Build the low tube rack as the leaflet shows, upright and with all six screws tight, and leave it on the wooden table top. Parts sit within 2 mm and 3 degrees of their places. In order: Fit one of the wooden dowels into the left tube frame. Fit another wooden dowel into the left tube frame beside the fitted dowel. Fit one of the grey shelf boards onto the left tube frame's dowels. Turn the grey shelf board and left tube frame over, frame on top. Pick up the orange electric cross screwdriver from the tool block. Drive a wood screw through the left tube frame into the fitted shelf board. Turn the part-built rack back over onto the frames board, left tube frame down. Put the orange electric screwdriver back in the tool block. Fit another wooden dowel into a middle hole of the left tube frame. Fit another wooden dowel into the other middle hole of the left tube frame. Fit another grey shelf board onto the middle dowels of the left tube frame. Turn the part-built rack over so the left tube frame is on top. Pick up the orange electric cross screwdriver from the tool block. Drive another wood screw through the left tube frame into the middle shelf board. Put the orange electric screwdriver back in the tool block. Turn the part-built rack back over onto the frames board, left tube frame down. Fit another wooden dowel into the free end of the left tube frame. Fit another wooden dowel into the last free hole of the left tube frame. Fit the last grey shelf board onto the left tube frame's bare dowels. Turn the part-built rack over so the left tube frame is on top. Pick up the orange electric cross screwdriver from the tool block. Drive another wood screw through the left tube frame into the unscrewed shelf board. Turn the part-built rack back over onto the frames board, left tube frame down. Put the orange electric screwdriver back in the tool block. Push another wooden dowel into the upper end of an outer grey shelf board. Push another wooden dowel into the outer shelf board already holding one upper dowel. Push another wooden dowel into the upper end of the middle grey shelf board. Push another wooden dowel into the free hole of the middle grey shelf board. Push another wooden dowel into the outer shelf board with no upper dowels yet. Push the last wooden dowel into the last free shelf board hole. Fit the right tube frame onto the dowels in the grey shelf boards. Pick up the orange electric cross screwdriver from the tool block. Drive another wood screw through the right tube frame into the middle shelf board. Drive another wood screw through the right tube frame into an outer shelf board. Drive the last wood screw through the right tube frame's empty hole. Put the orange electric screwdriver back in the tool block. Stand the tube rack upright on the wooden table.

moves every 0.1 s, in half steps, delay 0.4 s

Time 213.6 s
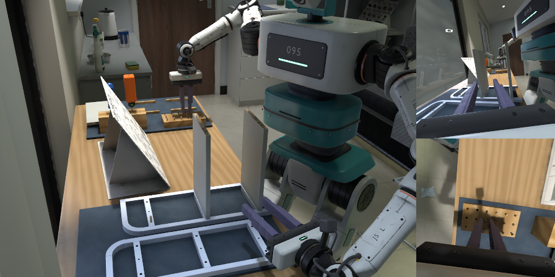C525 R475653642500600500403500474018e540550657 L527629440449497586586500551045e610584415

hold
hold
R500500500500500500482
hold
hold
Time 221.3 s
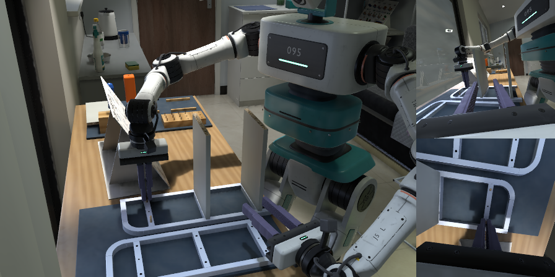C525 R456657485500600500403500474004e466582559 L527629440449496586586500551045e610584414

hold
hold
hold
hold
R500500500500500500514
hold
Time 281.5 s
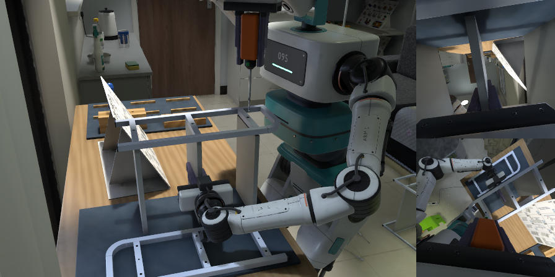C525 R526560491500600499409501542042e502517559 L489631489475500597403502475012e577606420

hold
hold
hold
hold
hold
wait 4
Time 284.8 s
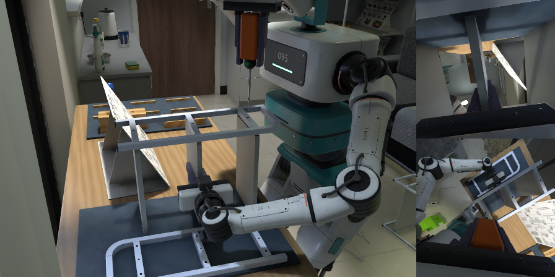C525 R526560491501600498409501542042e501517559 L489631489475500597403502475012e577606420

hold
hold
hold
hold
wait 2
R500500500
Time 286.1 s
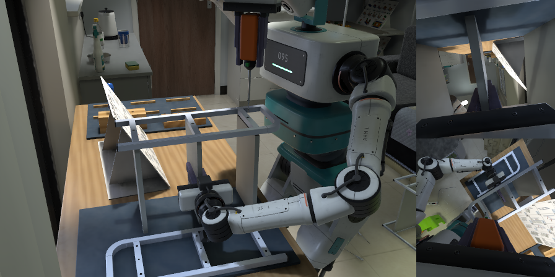C525 R526561491501600498409501542042e501517559 L489631489475500597403502475012e577606420

R502506502
R500506500
R500506500
R502506500
R502506502
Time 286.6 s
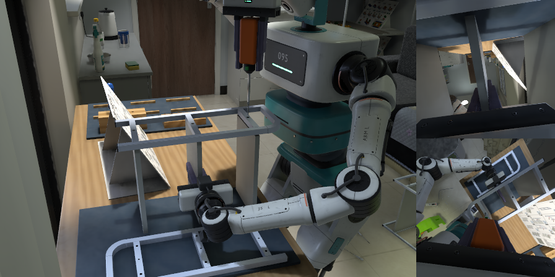C525 R526563491501600498410502543042e500518560 L489631489475500597403502475012e577606420

R500506502
R500508500
R502508500
R502508500
R500508500
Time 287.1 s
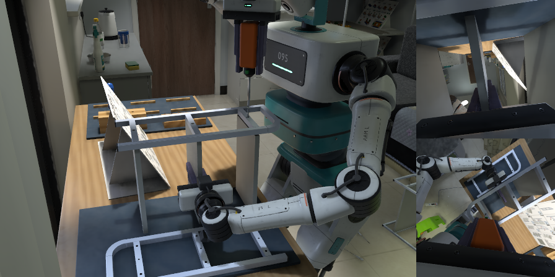C525 R526565491501600497410502543042e499518560 L489631489475500597403502475012e577606420

R500510500
R502510500
R502508500
R502506500
hold
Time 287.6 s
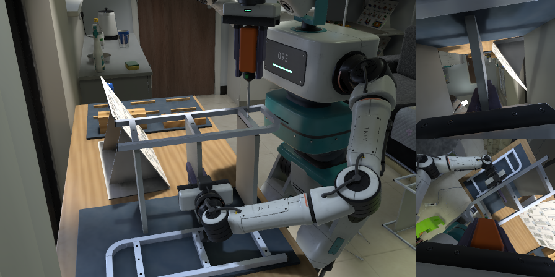C525 R526568491501600497410502543042e498519560 L489631489475500597403502475012e577606420

R500498500 L500496500500500500500
hold
hold
hold
hold
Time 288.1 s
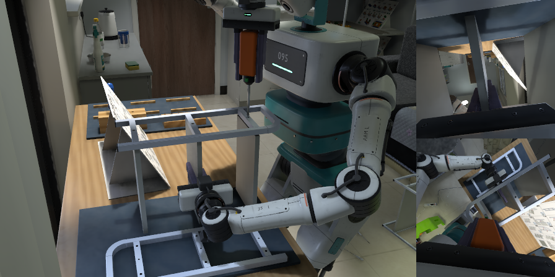C525 R526570491501600497410502543042e497520560 L489631489475500597403502475012e577606420

hold
hold
R502502502
R502508502
R502512500
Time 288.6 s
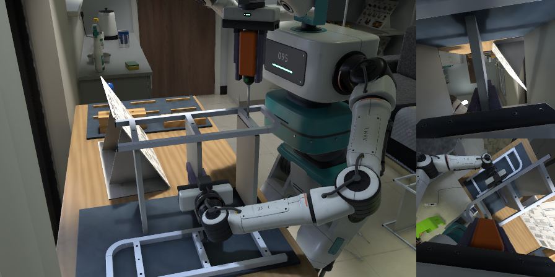C525 R526570491501600498410502543042e497520560 L489631489475500597403502475012e577606420

R500518500
R500524500
R500530500
R500532500
R500534500
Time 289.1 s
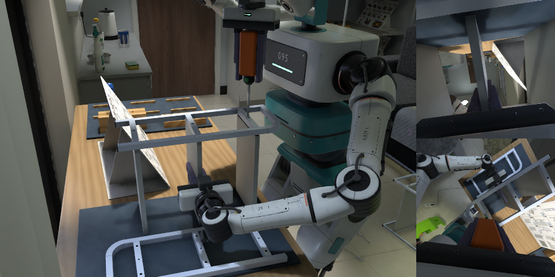C525 R526570491501600497410502543042e497520560 L489631489475500597403502475012e577606420

hold
hold
R498534498
hold
R500534498
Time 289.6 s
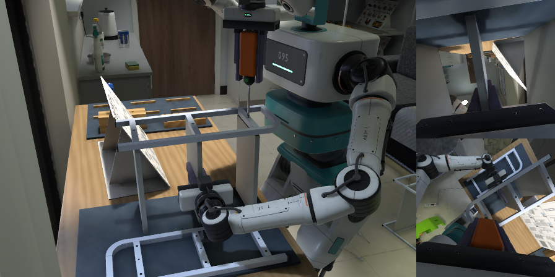C525 R526570491501600497409502542042e497520560 L489631489475500597403502475012e577606420

hold
R500534498
hold
hold
R498534498
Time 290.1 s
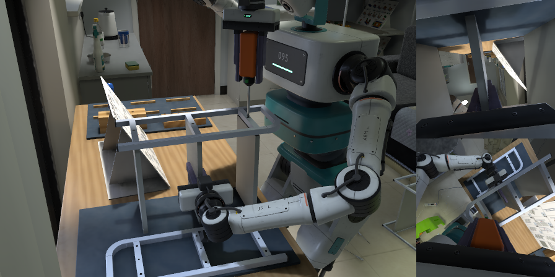C525 R526571491501600497409502542042e497521560 L489631489475500597403502475012e577606420

hold
hold
R498534498
hold
L500496500
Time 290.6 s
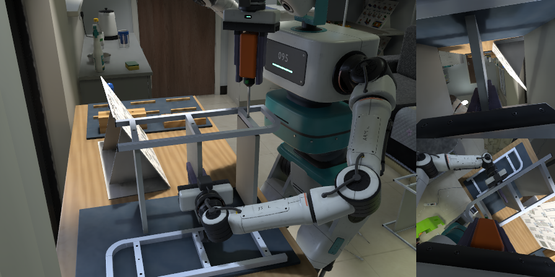C525 R526571491501600497409502542042e497521560 L489631489475500597403502475012e577606420

R498534498
hold
R498534498
hold
R498534498
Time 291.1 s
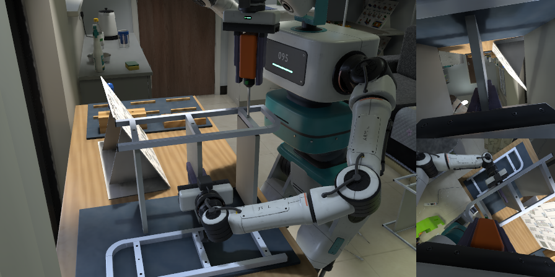C525 R526572491501600497409502542042e496521560 L489631489475500597403502475012e577606420

hold
R498534498
hold
R496534497
R496534497
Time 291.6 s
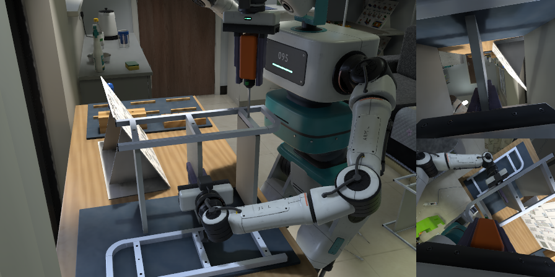C525 R526572491501600497409502542042e496521560 L489631489475500597403501475012e577606420

R496534497
hold
R496534497
hold
R496534497
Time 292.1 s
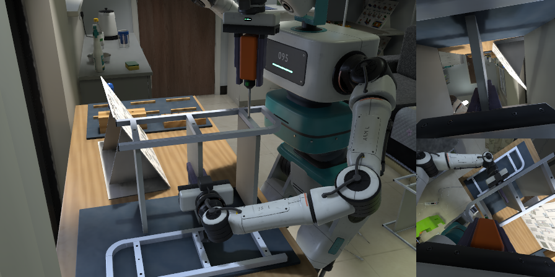C525 R526573491502600497409503541042e496522560 L489631489475500597403501475012e577607420

hold
R494534497
R494534497
hold
R494534497
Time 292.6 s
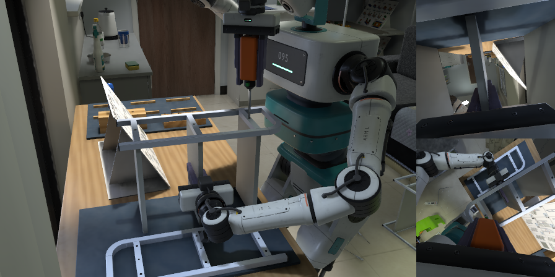C525 R526573491502600498409503541042e496522560 L489631489475500597403500475012e577607420

hold
hold
R494534497
hold
hold
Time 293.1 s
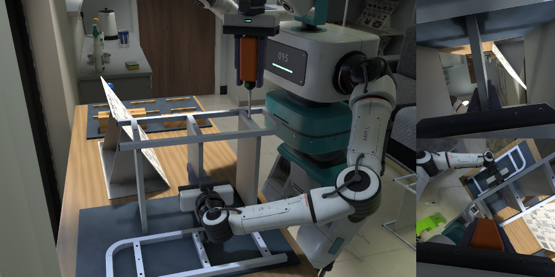C525 R527574491503600498409503541042e496522560 L489632489475500597403500475012e577607420

hold
R494526497
R494518497
R494500499
R494482501
R490462510497502504500
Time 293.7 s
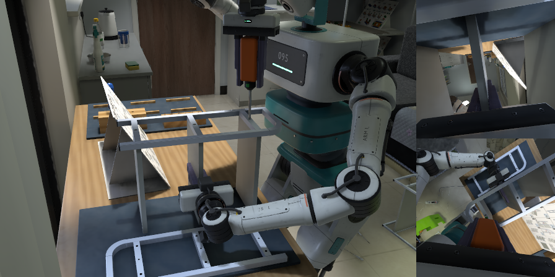C525 R527574491503600498408503540042e496522560 L489632489475500597403500475012e577607420

R486454522498498502500
R470464543496494499500
R451482564496492499500
R436498584494492501500
R429510595493492505500
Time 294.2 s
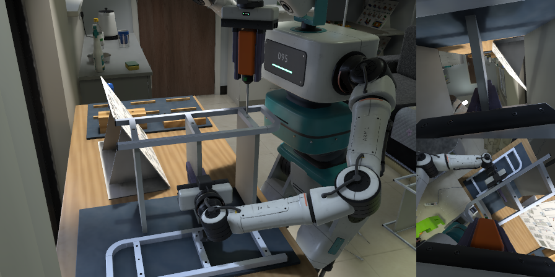C525 R525568492501600497409502542042e497520561 L489631489475500597403502475012e577606420

R429518597491494506500 L502492502
R431522597490496508500 L502486502500500498500
R433526597492498511500 L500474500501500496500
R433530597494498511500e496546619 L500460502503500493500
R433532597494496509500e506552619 L500434502506500481500
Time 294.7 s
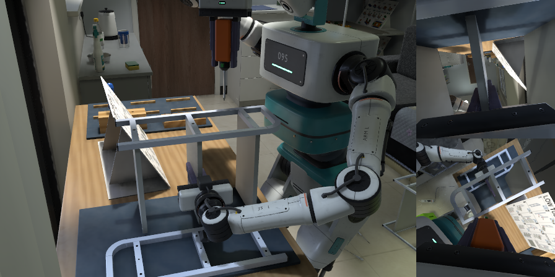C525 R509567512499599490406503535042e486524583 L489631489475500597403501475012e577606420

R435534598495494507500e515560613 L499412504510500469500
R435534598497492507500e527562607 L495394503512500457500
R435536598499492506500e536562600 L495390503515498450500
R437538596501490504500 L496392501516498448500
R437538596502486502500 L498404500516498448500
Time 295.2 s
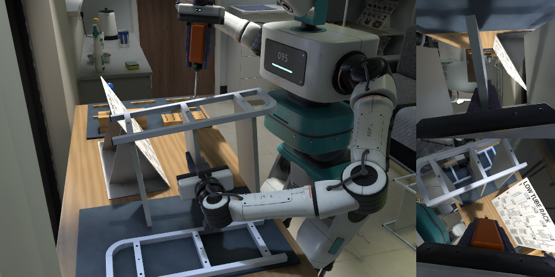C525 R489575539491598481405498532042e482538617 L489620489474501597404514474012e578602417

R437538596504484501500 L498416498516498446500
R437540596504482499500 L501426496516498446500
R435540596507480497500 L503436496516498448500
R433540595507480497500 L503446494516496448500e503462493
R434542593509478498500 L505456495518496448500e507466493
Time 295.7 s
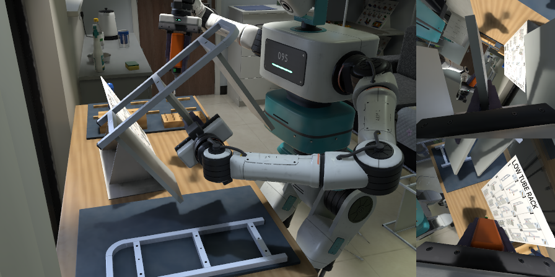C525 R471587566490597478402495521042e493555643 L487594490473502596426564477012e579587411

R432542593511478498500 L507464495518498448500e507472495
R430542593511480498500 L507472495516498448500e505478497
R430542593510480500500 L507482495516498448500e505478497
R428542590512480500500 L509490498518498448500
R427540588512482502500 L511498498518498448500
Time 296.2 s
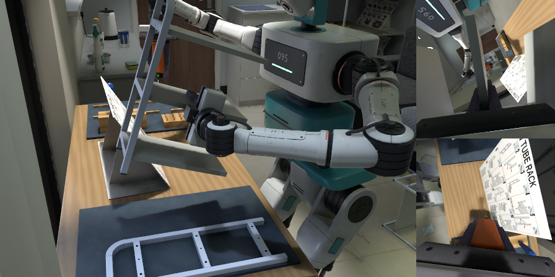C525 R453599592498598483400498501042e502563653 L488580489471503596474596489012e581576408

R428540582511484504500e481496482 L510506500515498450500
R431536577511486506500e477494479 L508514500515500450500
R447526557509490506500 L508524501517500452500
R465516536507494505500 L508534501517500450500
R481504515 L510546502518500448500
